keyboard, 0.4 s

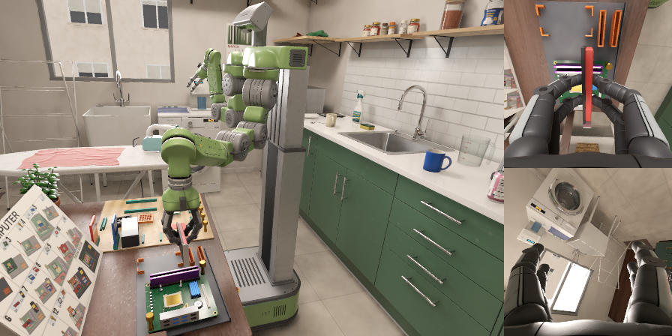R -331 150 1960, -44 62 65, -55 39 -74, 126, tips 18 -74 147, 18 74 147, -18 74 147, -18 -74 147. L -170 459 706, 0 100 1, 94 0 34, 7, tips 18 10 146, 18 -13 146, -18 -12 146, -18 11 145. Base. Camera 1381, 1 34 94, 100 -4 0

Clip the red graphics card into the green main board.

L> d61 f23 s49 x7 thumb 0 1 1 index 0 1 -2 middle 0 0 2
